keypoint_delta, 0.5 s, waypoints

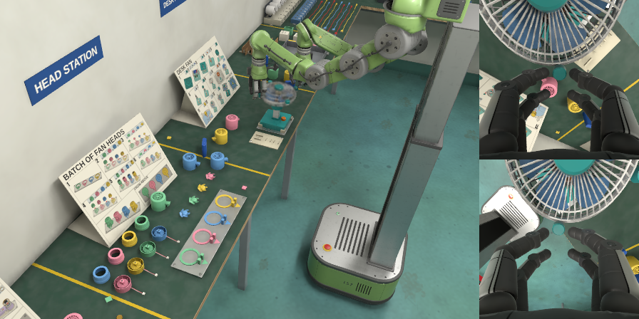R 301 994 1755, 0 100 0, -56 0 83, 25, tips 19 -21 146, 18 21 147, -18 21 147, -18 -21 147. L 104 1010 1673, 0 100 0, 24 0 -97, 27, tips 18 21 146, 18 -22 147, -18 -21 147, -18 21 147. Base. Camera 1197, 2 64 77, 100 -3 0

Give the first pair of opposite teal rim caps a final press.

R499500500503500496498500504t500500501i500499500m500500500r500500500 L500482498500500500500500500t500499501i500500500m500500500r500500500 B500500500
